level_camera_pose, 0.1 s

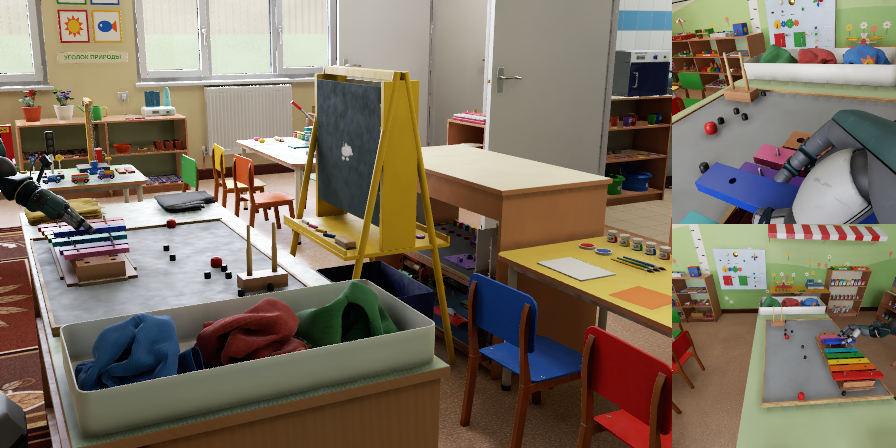R -582 433 1670, 63 68 37, 52 -2 -85, 14, tips 16 27 124, 15 67 125, 7 45 62. Base. Camera 534, 0 25 97, 100 0 0
R355608668563568537552498415014t500500500i500500500m500500500 B500500500

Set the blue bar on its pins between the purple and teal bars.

R354608668563568537552498415000t500507498i500492498
